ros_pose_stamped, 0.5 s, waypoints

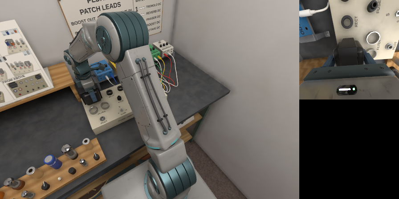R 584 115 106, 0 1 -100, -100 -1 0, 76. Base. Head -30 50. Camera -10 113 665, 56 -32 -76, -50 -87 0
pose: {position: {x: 0.5844, y: 0.1151, z: 0.1062}, orientation: {x: -0.710, y: 0.704, z: 0.004, w: 0.004}}
gripper: {position: 0.0760}
base: {forward: 0.0000, left: 0.0000, turn_left: 0.000}
head: {pan: -0.522, tilt: 0.866}

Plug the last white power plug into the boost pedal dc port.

pose: {position: {x: 0.5834, y: 0.1186, z: 0.1055}, orientation: {x: -0.712, y: 0.702, z: 0.002, w: 0.004}}
gripper: {position: 0.0900}
base: {forward: 0.0000, left: 0.0000, turn_left: -0.007}
